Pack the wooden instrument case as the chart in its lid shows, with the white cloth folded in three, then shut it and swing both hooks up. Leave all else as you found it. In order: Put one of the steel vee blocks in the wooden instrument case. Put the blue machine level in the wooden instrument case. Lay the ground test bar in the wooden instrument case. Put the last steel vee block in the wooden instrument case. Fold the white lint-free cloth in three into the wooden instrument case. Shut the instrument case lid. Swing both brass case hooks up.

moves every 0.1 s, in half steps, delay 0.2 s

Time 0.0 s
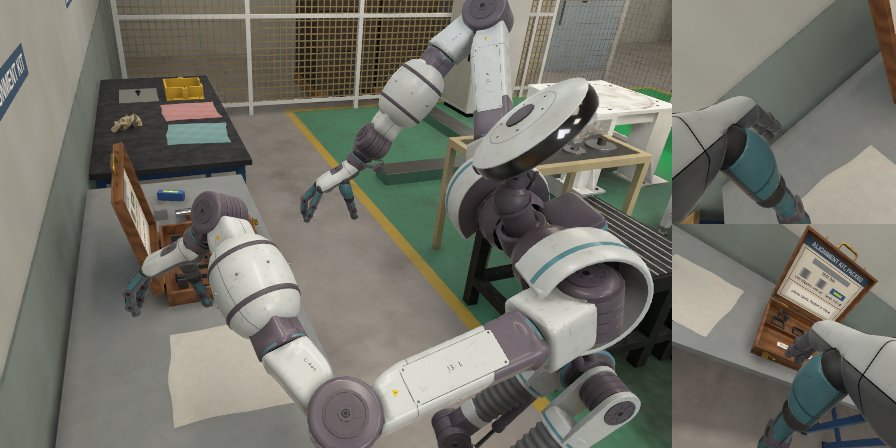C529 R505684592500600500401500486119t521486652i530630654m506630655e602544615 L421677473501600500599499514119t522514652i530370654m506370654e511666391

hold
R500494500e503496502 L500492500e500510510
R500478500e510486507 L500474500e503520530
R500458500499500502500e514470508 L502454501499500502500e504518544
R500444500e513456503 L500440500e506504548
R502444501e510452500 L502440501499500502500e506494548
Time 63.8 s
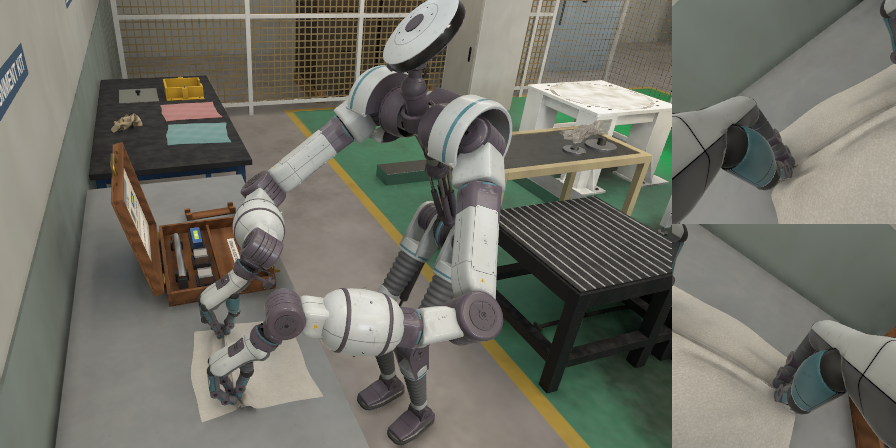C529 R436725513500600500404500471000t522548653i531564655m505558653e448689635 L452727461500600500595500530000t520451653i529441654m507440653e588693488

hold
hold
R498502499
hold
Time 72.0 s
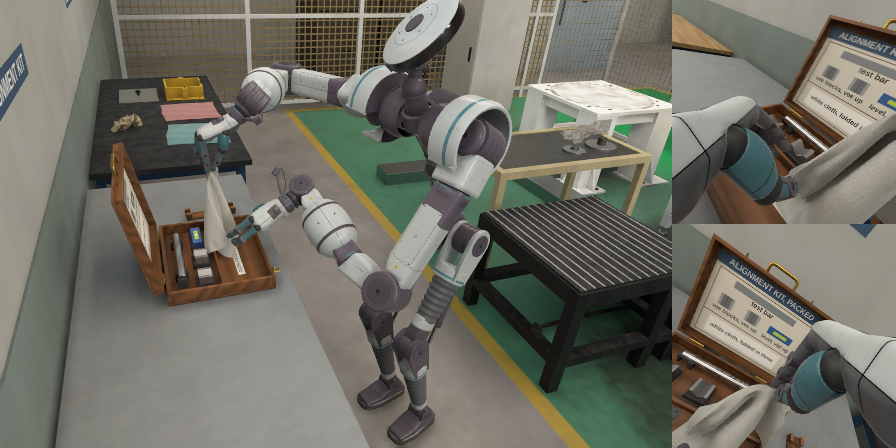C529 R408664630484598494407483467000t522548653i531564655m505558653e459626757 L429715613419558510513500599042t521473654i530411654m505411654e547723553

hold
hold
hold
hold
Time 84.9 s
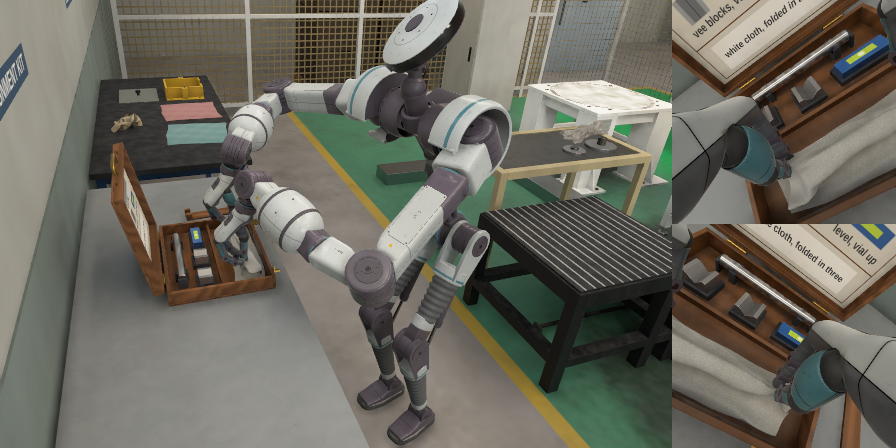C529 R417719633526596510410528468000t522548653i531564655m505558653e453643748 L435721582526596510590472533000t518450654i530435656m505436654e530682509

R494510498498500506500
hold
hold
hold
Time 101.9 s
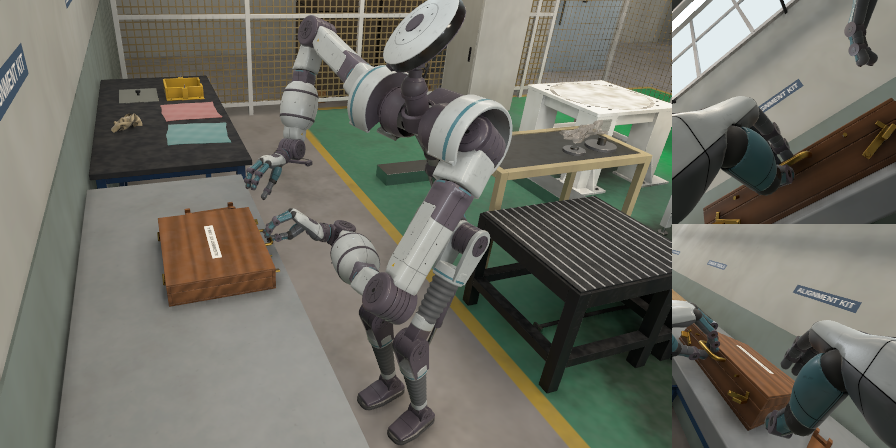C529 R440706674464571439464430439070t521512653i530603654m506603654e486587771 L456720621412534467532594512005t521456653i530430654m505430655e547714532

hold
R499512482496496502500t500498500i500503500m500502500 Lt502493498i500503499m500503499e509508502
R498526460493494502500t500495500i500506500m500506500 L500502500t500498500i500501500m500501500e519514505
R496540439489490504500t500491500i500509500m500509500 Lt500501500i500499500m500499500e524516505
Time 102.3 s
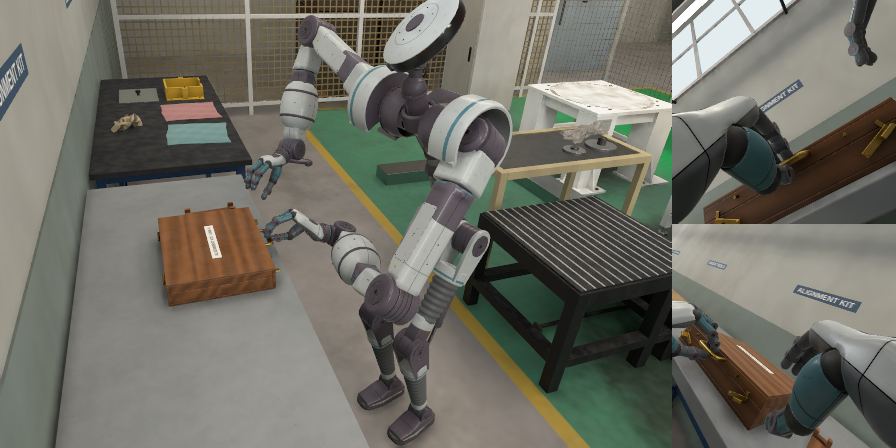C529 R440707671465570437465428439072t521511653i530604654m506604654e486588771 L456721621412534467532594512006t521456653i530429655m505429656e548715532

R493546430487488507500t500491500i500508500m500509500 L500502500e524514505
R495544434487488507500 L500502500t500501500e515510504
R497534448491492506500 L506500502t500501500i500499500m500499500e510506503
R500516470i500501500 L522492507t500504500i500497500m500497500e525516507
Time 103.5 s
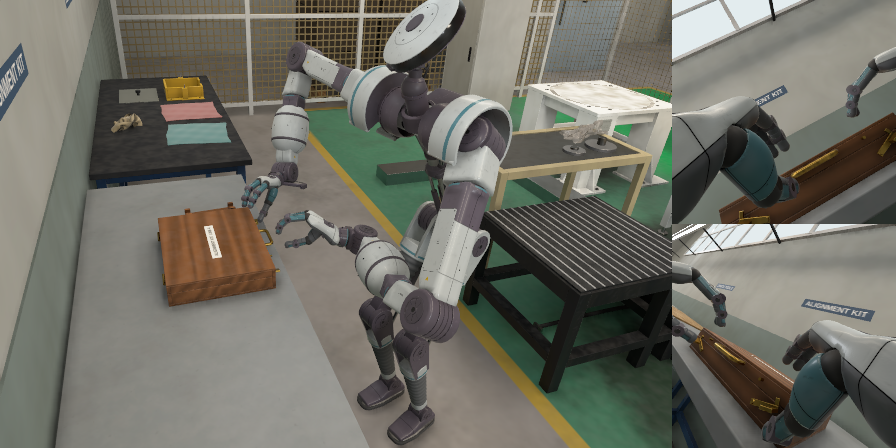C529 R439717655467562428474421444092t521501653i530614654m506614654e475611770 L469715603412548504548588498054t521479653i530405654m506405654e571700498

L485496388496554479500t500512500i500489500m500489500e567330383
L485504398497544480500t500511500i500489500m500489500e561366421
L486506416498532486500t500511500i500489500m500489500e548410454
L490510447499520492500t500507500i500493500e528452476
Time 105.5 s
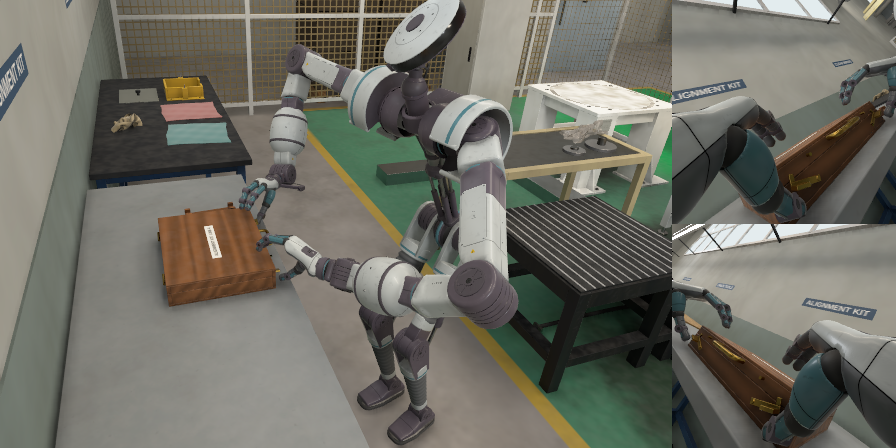C529 R436718650467562428474421444092t521501653i530614654m506614654e474615769 L461719580428561534555579474092t521499653i530386655m506386654e584664473

R511466473 L491466526
R511462473 L491462528
R512464471t501502500 L490466530
R510472470 L490474530t501498500
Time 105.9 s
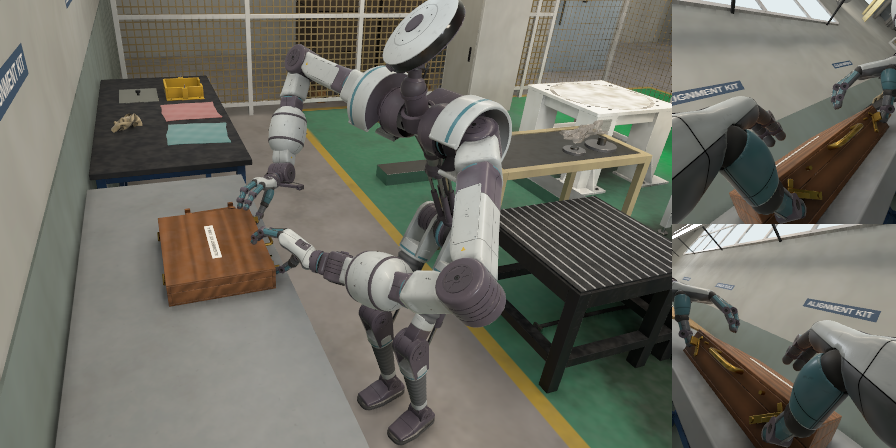C529 R438711645467562429474421444093t521500653i530614654m506614654e474613769 L459713585428561534555579474093t520499653i530386655m506386654e578662473

R511482473 L491482528e468490506
R508492483 L494490518t502498501e478492503
R503496492 Lt502498501e490496500
Rt504504501
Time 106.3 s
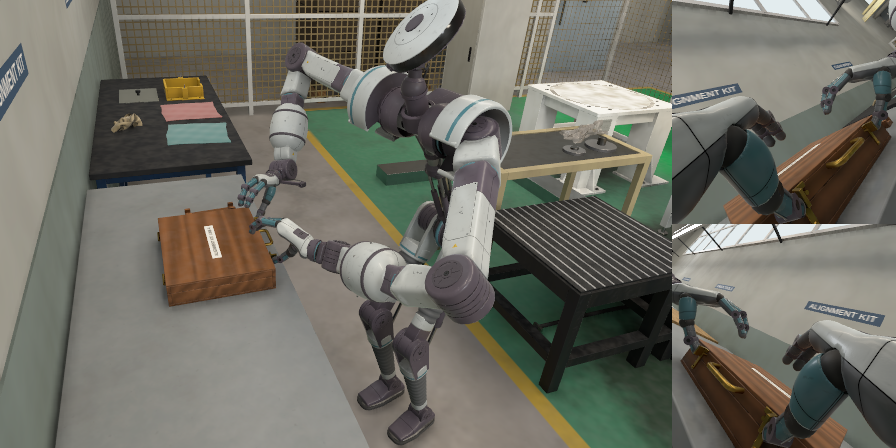C529 R439708640467562429474422444094t519499653i530614654m506614654e475612770 L457709589428561534555579474094t520501653i530386655m506386654e572660474

Rt504505501
R502498501t505506501 L503500500t503496500
R504494521498500499500t506507501 L518494489501500498500
R509486544t506507501 L538486474t504496500
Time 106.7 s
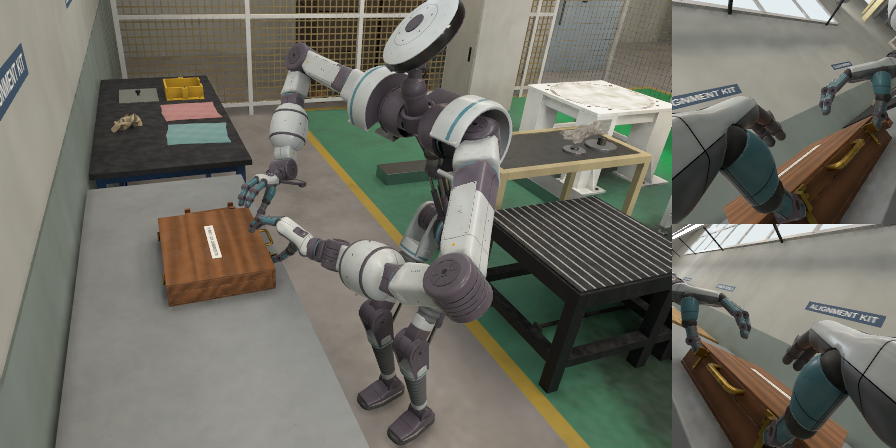C529 R439708641467562429474422443094t519500653i530614654m506614654e475612770 L458709589429561534555579474092t520499653i530386655m506386654e572660474

R519472565 L556472462t502498500e573472477
R525460572t499499500 L568460461t499501500e584464476
R526454575t497497500 L569452462t498502500e588458477
R523458573 L566456463e590460481
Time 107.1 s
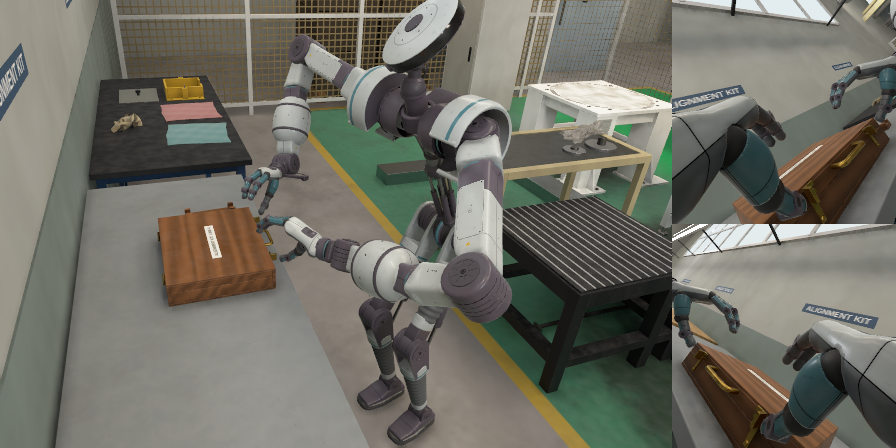C529 R442702652467562428474421444088t524505654i530614654m506614654e480600771 L467704583429561534556579474089t523496653i530386655m506386654e585655469

R518464559e514424485 L553464470e575466487
R513472543e487432470 L540472478
R506486525e479456471 L521484486
Re488482486 L506494492
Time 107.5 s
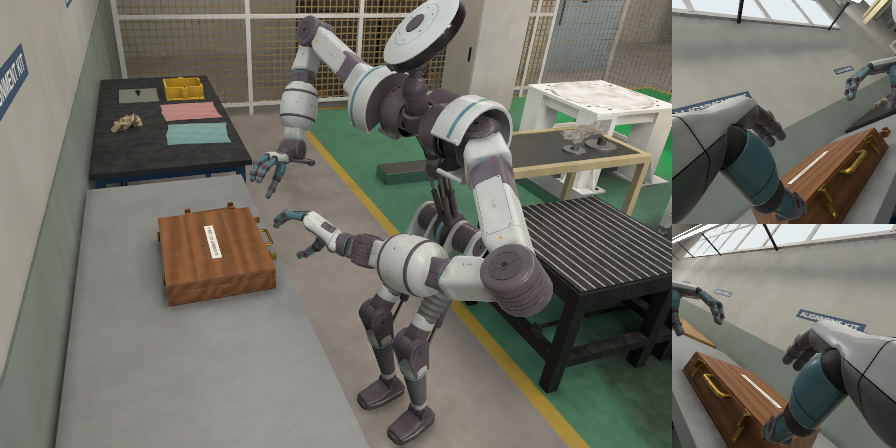C529 R447694664467562428474421444091t521502654i530614654m506614654e483584769 L479696576429561534556579474091t522498653i530386655m506386654e601648466

hold
hold
hold
hold
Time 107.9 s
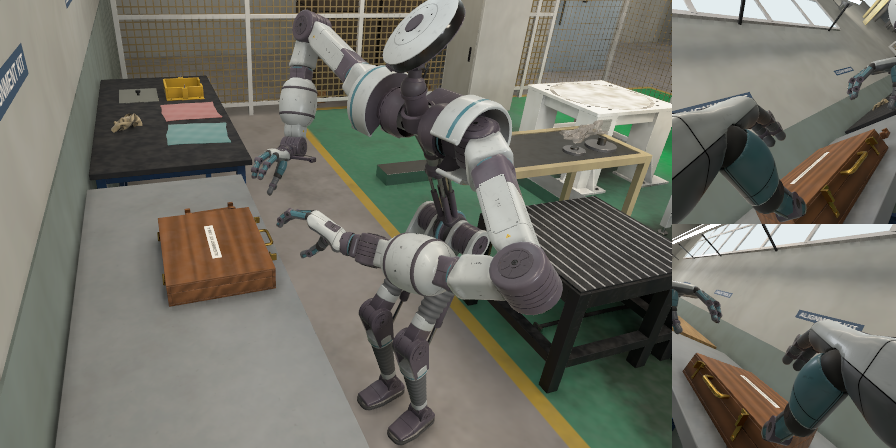C529 R447694665468562428474421444091t521502654i530614654m506614654e482581767 L480695575429562534556579474091t522498653i530386655m506386654e603647466

hold
R500500500
L502500501
hold
hold
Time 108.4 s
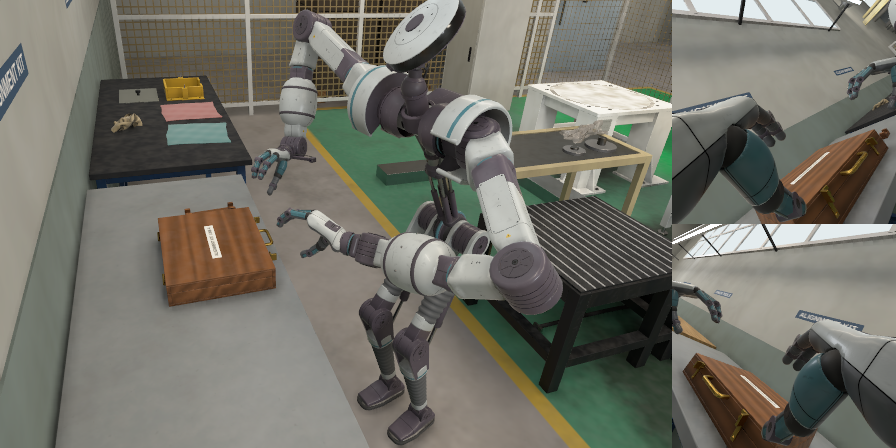C529 R447694665468562428474421444091t521502654i530614654m506614654e482581767 L480695575429562534556579474091t522498653i530386655m506386654e603647466

hold
hold
hold
hold
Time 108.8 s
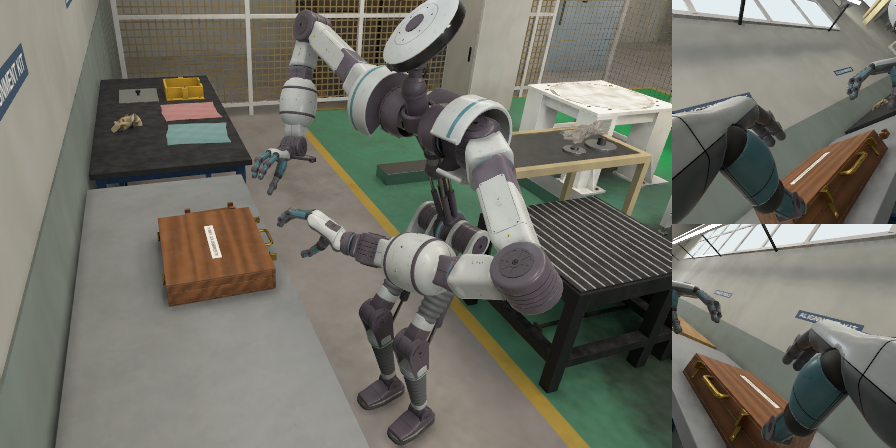C529 R447694665468562428474421444091t521502654i530614654m506614654e482581767 L480695576429561534556579474091t522498653i530386655m506386654e603647466

hold
hold
hold
hold
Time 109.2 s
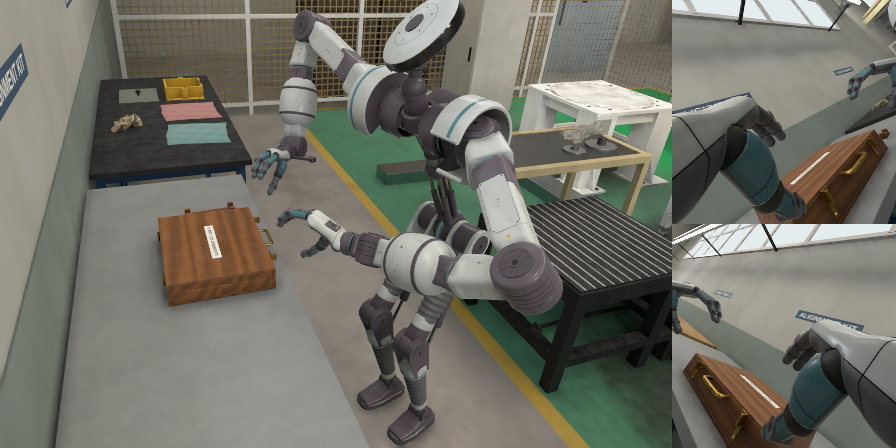C529 R447694665468562428474421444091t521502654i530614654m506614654e482581767 L480695576429562534556579474091t522498653i530386655m506386654e603647466

hold
hold
hold
hold
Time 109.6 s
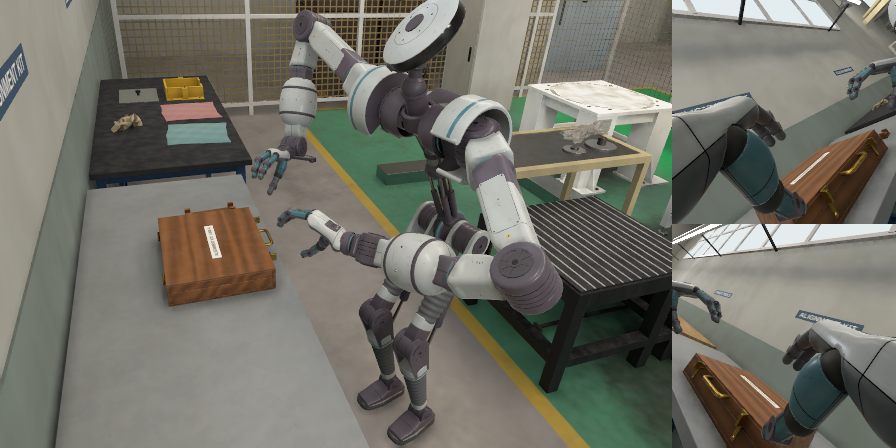C529 R447694665468562428474421444091t521502654i530614654m506614654e482581767 L480695576429562534556579474091t522498653i530386655m506386654e603647466

done
